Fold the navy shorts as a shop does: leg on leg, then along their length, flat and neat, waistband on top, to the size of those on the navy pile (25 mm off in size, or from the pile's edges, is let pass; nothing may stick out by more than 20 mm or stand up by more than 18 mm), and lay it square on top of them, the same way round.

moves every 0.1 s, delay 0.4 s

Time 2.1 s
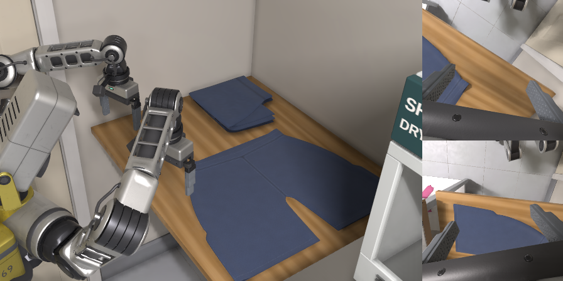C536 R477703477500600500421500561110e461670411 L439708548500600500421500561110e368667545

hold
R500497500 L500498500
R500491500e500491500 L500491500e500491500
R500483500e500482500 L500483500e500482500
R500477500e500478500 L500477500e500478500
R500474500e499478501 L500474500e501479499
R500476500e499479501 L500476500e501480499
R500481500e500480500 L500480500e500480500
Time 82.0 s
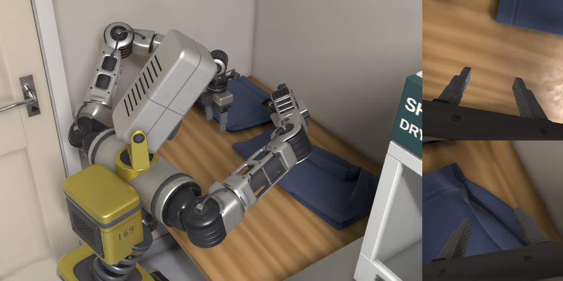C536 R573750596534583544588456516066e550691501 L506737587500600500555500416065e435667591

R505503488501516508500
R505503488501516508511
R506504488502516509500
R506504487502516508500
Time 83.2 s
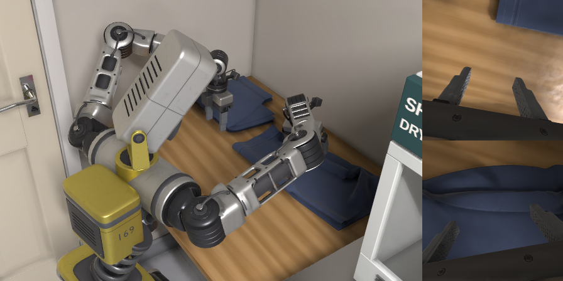C536 R580754580529591529585489449110e556691494 L506737587500600500555500416065e435667591

R502510498500508503500
R501510499
R501509500
R501508500
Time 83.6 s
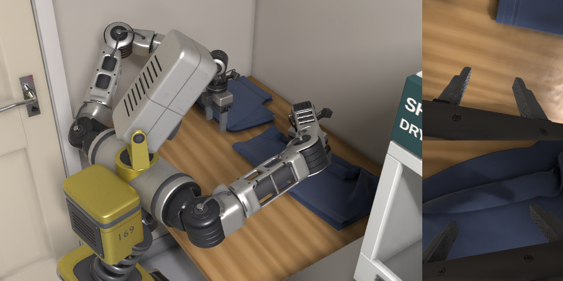C536 R584760575527593524571497430110e558693492 L506737587500600500555500416065e435667591

R500507500
R501507501
R501507501
R501506501
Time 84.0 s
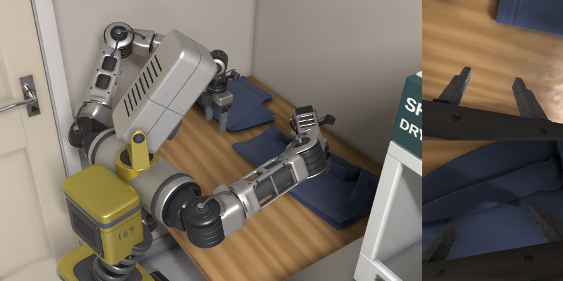C536 R584764574526594522566499425110e558695493 L506737587500600500555500416065e435667591

R500503501
hold
hold
R502500502501500500500
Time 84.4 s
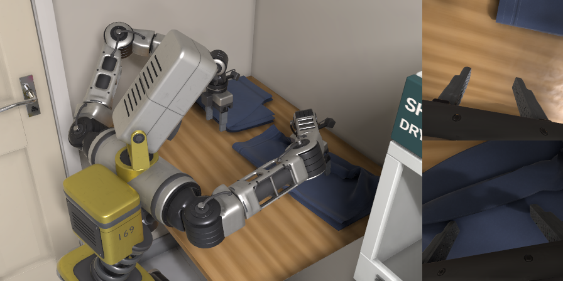C536 R585767574526594522566499425110e558697494 L506737587500600500555500416065e435667591

R504500504
R505501505501499499500
R506501505502499498500
R507501506
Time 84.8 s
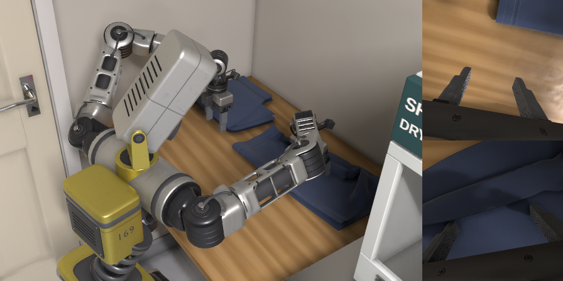C536 R585768574526594522566499425110e558698494 L506737587500600500555500416065e435667591

R507500507502499499500
R507500509502498498500
R508500509502499498500
R508500508503499497500
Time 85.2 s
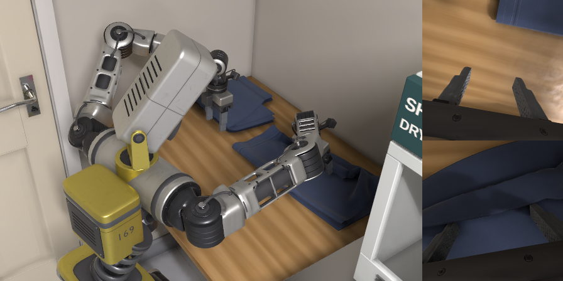C536 R587769577527593524567500426110e558699495 L506737587500600500555500416065e435667591

R509500508504498496500
R508500508504498496500
R508500509504498497500
R508500508503499497500
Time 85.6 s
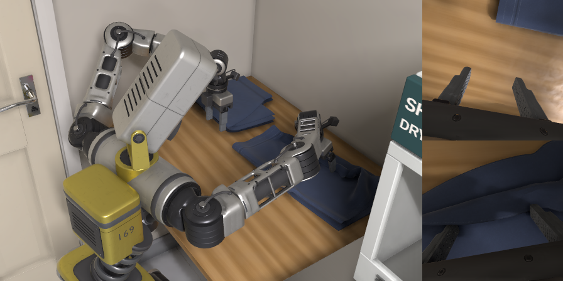C536 R591769580529592527568500427110e556702497 L506737587500600500555500416065e435667591

R508499507503499496500
R507499507503499496500
R506499507503499497500
R505500506503499498500
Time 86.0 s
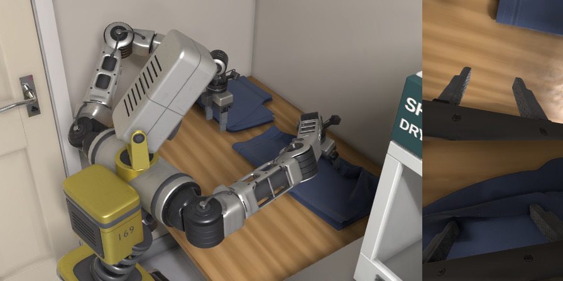C536 R594769584533588534570501429110e555703498 L506737587500600500555500416065e435667591

R505500504503499498500
R503500502
R501501501
hold
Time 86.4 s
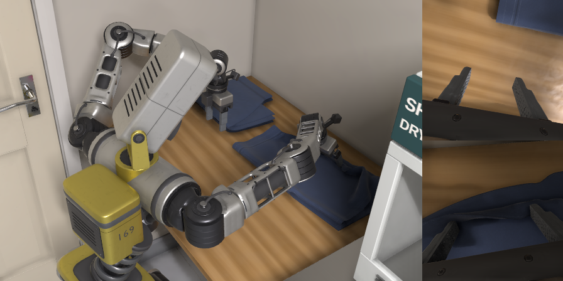C536 R597768587537585538571500430110e554705500 L506737587500600500555500416065e435667591

hold
L500500500
R501501501
R503500503502500499500
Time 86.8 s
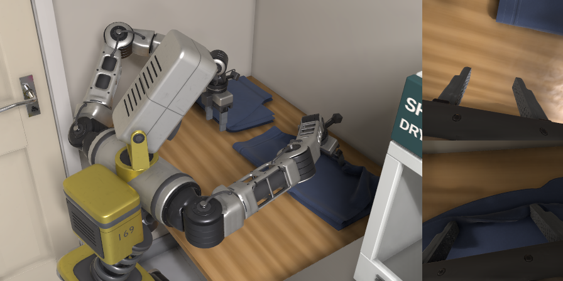C536 R598768588538584539572500430110e554706500 L506737587500600500555500416065e435667591

R506501505503500497500
R508501505503499497500
R507500506503499497500
R507499505504500497500
R507500505504500497500
R508501505503500497500
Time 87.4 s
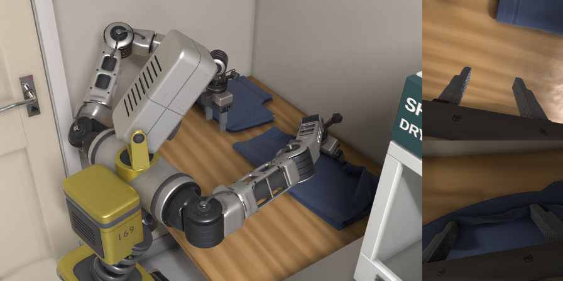C536 R600768589540582541572500430110e554706500 L506737587500600500555500416065e435667591

R507501506503500497500
R507500507504500497500
R508499506504500497500
R509499506503500496500
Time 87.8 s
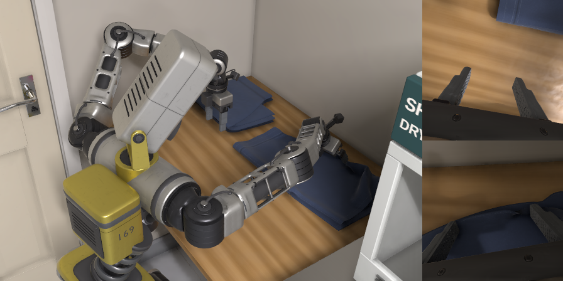C536 R603768591543578546572500431110e553708501 L506737587500600500555500416065e435667591

R509498506503500496500
R506497504503500497500
R505496501
R504493499
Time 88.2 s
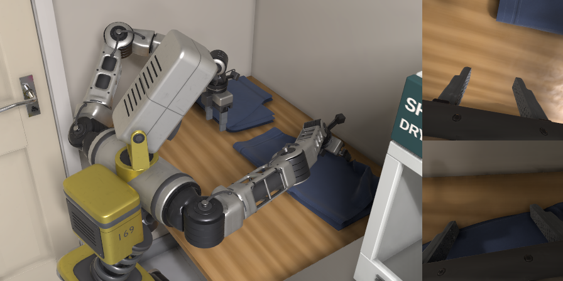C536 R606768594546574549572500431110e552711503 L506737587500600500555500416065e435667591

R502491497499501501500
R502487495499502502500
R501484494499501502500
R500481493499501501500
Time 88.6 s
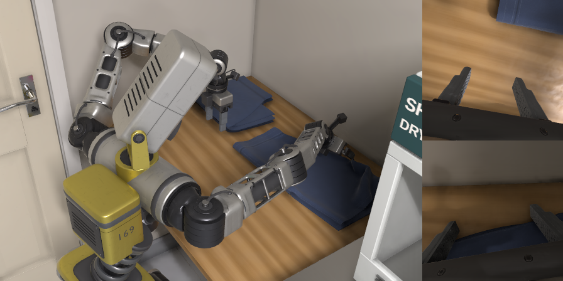C536 R609767595550569552572500431110e550712504 L506737587500600500555500416065e435667591

R499479491498501501500
R498477489498501502500
R498480490499501502500e506478490
R499490494e503487495
